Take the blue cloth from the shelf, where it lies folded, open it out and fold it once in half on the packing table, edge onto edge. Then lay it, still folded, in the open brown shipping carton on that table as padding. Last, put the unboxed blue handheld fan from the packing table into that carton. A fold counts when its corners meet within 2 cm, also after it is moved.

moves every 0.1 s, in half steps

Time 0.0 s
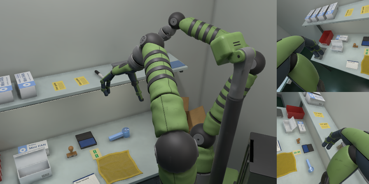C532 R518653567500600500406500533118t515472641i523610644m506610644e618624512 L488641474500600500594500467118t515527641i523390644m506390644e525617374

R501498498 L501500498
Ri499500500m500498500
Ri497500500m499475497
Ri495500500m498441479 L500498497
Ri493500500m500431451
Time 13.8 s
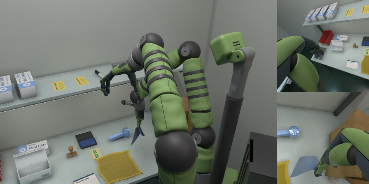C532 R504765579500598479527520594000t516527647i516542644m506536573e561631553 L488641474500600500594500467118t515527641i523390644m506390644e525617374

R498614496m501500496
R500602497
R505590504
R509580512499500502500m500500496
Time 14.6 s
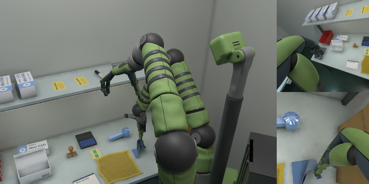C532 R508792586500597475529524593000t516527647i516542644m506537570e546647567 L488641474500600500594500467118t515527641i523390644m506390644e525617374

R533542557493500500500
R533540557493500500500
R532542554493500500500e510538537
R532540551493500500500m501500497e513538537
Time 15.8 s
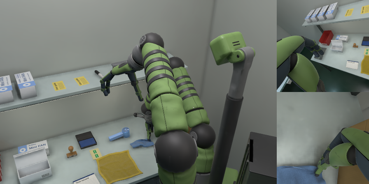C532 R521813610501593463530535589000t516527647i516542644m507537569e550666584 L488641474500600500594500467118t515527641i523390644m506390644e525617374

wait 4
Ri501491496
Rt499506500i500498498m500498501
Rt499498500i499511500m500498505
Rt499492500i499520500m500497510
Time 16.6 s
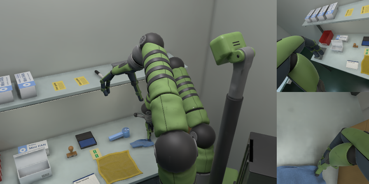C532 R521813610501593463530535589000t516528647i515544643m507536570e550666584 L488641474500600500594500467118t515527641i523390644m506390644e525617374

Rt499490500i500520501m500499506
hold
Rt498497500i500504500m500500503
hold
hold
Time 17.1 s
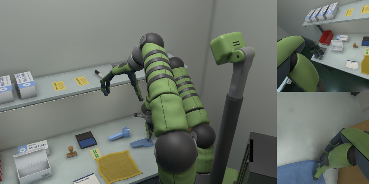C532 R521813610501593463530535589015t516519647i515564644m506534576e550666584 L488641474500600500594500467118t515527641i523390644m506390644e525617374

Rm500500503
R501494498
R500480497
R498462496500498500500m501500503
R492458487506490499500
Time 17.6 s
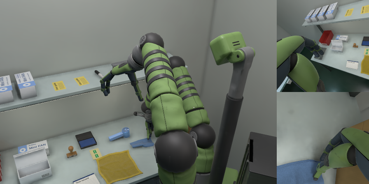C532 R521809610502593463530535589015t516519647i515564644m506533577e551664583 L488641474500600500594500467118t515527641i523390644m506390644e525617374

R486466479511480498500
R480480470515472496500m500500503e475478476
R477488468518468496500
R476494465518468496500
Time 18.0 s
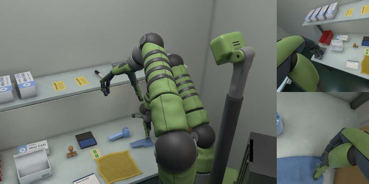C532 R518806606509596472516526595015t517519647i515564644m506533578e548659579 L488641474500600500594500467118t515527641i523390644m506390644e525617374

R477494463518468496500t498500499m500500504
R479496464518468496500
R478496466518468496500t499500499
R478496466520468497500
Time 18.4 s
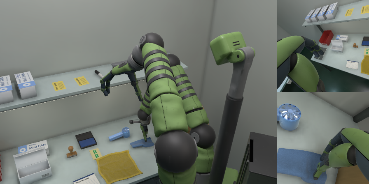C532 R514806601515598485498516599014t517520647i515564644m506533580e543658576 L488641474500600500594500467118t515527641i523390644m506390644e525617374

R478496466517468498500
R483496470514472498500
R487496478511480498500
R492496487508488499500
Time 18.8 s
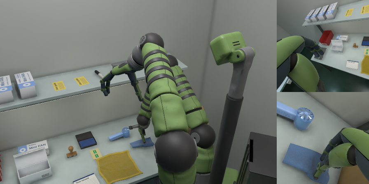C532 R512806597518598495483508598013t517520647i515564644m506533580e540659575 L488641474500600500594500467118t515527641i523390644m506390644e525617374

Rt499498499
hold
R500498497m500500502
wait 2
R499506504500496500500
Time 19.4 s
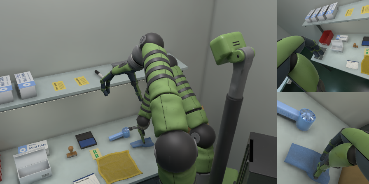C532 R511806597518598497481506598013t517521647i515564644m506534581e539659575 L488641474500600500594500467118t515527641i523390644m506390644e525617374

R497516510500492500500
R495524516500488500500t499497498
R494526518500488500500
R494524518502488501500m500500502
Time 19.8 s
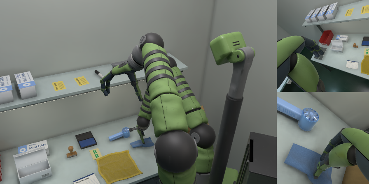C532 R510809599519598498476507597011t517522647i515564644m506534581e538662577 L488641474500600500594500467118t515527641i523390644m506390644e525617374

R496522515502490501500
R498514509
Rt498495499m500500501
hold
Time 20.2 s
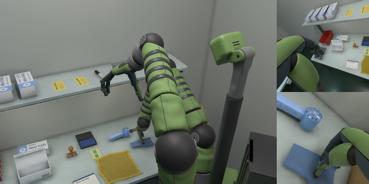C532 R510812602518598499471506596011t517523647i515564644m506534581e538665579 L488641474500600500594500467118t515527641i523390644m506390644e525617374

hold
R501498498500498500500
Rt498497500m501500500
hold
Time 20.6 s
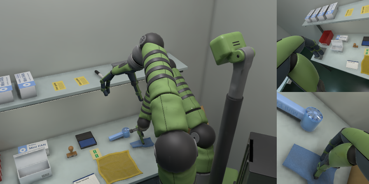C532 R510812602518598499470506595013t516520647i515564644m506533581e538665579 L488641474500600500594500467118t515527641i523390644m506390644e525617374

Rt499497500
hold
hold
Rt498499500
R501496498
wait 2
R501498498
hold
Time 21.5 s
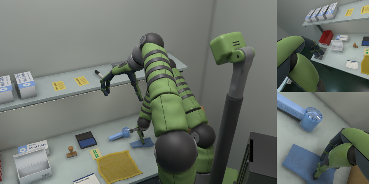C532 R510812602518598499470506595014t517520647i515564644m507533581e538665579 L488641474500600500594500467118t515527641i523390644m506390644e525617374

hold
R501500498
R501504498
R501506498
R501508498
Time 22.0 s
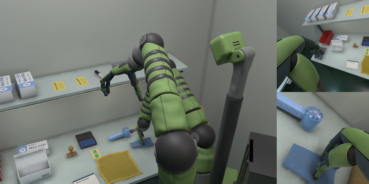C532 R510813602518598499470506595014t517520647i515564644m507533581e538666579 L488641474500600500594500467118t515527641i523390644m506390644e525617374

R500508497
R500510497
R500510497
R501496498
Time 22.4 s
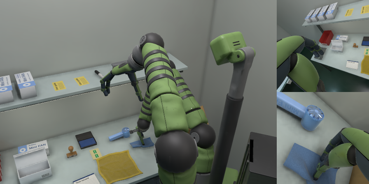C532 R509814602518598500471506595014t516519647i515563643m506533581e538667580 L488641474500600500594500467118t515527641i523390644m506390644e525617374

R502496497t498499500
Rt497499500
hold
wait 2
R502498501500502500500t496498500
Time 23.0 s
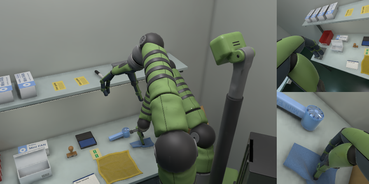C532 R510814602518598499470506595014t516519647i515564644m506533581e538667580 L488641474500600500594500467118t515527641i523390644m506390644e525617374

R504498505500508500500
R506498512500514500500t496498499
R508498519500520500500i501500501
R511498526502524501500
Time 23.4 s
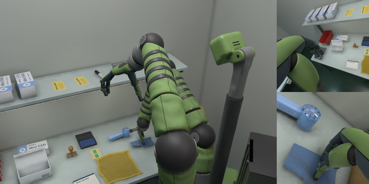C532 R510814604518598498477506597014t516519647i515563644m506533581e538667580 L488641474500600500594500467118t515527641i523390644m506390644e525617374

R510498530502528501500t498499500
R513500530500530500500t499499500
R513500530500530500500
R512500527500526500500
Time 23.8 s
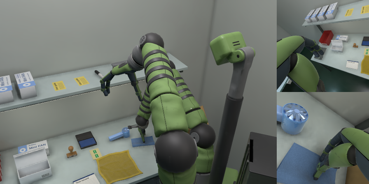C532 R512814609517598495494506600013t516519647i516562644m506533581e538668580 L488641474500600500594500467118t515527641i523390644m506390644e525617374

R510500523500522500500i499502500
R508500516500516500500
R506500509500510500500
Ri499502500
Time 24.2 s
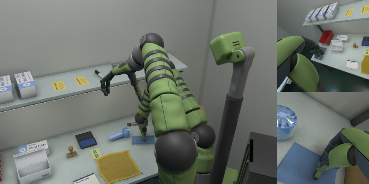C532 R513814612517598493505506600013t516519647i515562644m506533581e538668580 L488641474500600500594500467118t515527641i523390644m506390644e525617374

Rt498499500
Ri500502500
R501498498t497499500
Rt497498500
R501488498i500502501
R500474500
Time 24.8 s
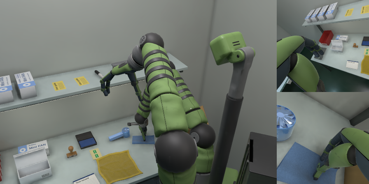C532 R513814613517598493505506600014t516519647i515564644m506533581e538668580 L488641474500600500594500467118t515527641i523390644m506390644e525617374

R500464507500494500500i500500501
R498460516498488499500t498499500i500499500
R497468520498484499500
R497476520498484499500
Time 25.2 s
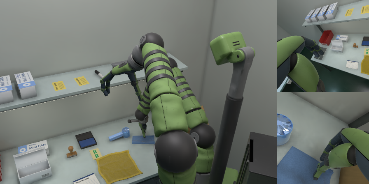C532 R513808615517598493500507600014t516519647i515564644m506533581e540664579 L488641474500600500594500467118t515527641i523390644m506390644e525617374

R498486513i500499500
hold
Rt499499499m500501500
hold
hold
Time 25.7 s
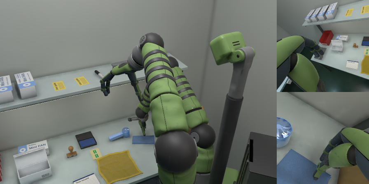C532 R513807617518598494495507600013t517520647i515564644m506533581e541663579 L488641474500600500594500467118t515527641i523390644m506390644e525617374

Rm500500501
R501500498m500500501
R503506500502500504500
R503512500504502508500t499498499
R506518499506504512500
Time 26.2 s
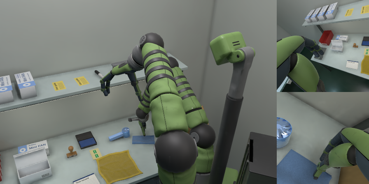C532 R513808617516599494496506600013t517521647i515564644m506533581e542664579 L488641474500600500594500467118t515527641i523390644m506390644e525617374

R506520499506504512500
R506520499506504512500t499497498
R503514500506504509500
R503508500
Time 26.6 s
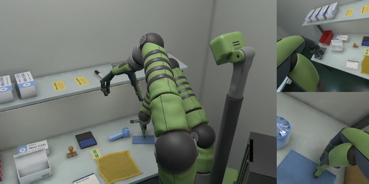C532 R513812618510600497498503600010t517523647i515564644m506534581e543667582 L488641474500600500594500467118t515527641i523390644m506390644e525617374

Rm500500501
hold
hold
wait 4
R501500498
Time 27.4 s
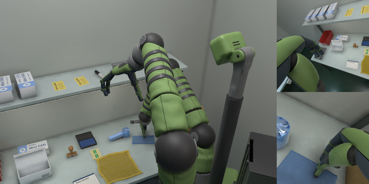C532 R513812618509600498498502600010t517524647i515564644m506534582e543667582 L488641474500600500594500467118t515527641i523390644m506390644e525617374

R501504498m499500501
R501508498
R501510498
R501510498
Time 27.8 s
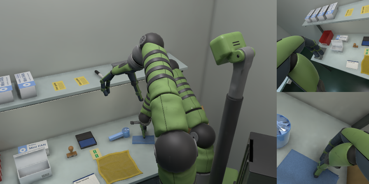C532 R513814618509600498498502600010t517524647i515564644m505534582e543669583 L488641474500600500594500467118t515527641i523390644m506390644e525617374

R501508498
R501498498t498494499
Rt498493499
Rt498492499m501500500
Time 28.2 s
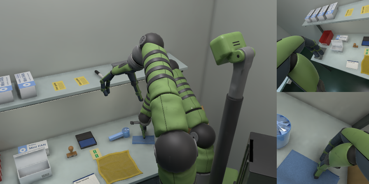C532 R513814618509600498498502600012t516521647i515564644m505534582e543669583 L488641474500600500594500467118t515527641i523390644m506390644e525617374

Rt498492499
hold
Rt498494500m501500499
Rt498499500i500497500
Rt499504500i500494499
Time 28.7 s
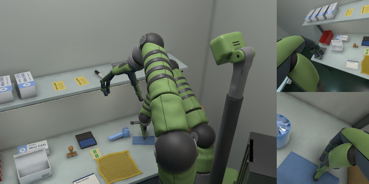C532 R513814618509600498498502600015t516517647i515562644m506533582e543669583 L488641474500600500594500467118t515527641i523390644m506390644e525617374

R502496497i500494500
Rt499505500i500495500
R501496498t499505500i500497500
Rt499501500i500498499
Rt499505500i501494498m500500498
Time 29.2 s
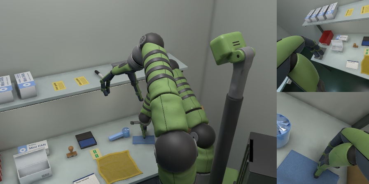C532 R513814618509600498498502600006t516523647i515555643m507534581e543669583 L488641474500600500594500467118t515527641i523390644m506390644e525617374

Rt499503500i500499500m499500500
Ri500497499m500500499
Ri499503501m500500501
Rt499501500
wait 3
Rt499504500i500495500
hold
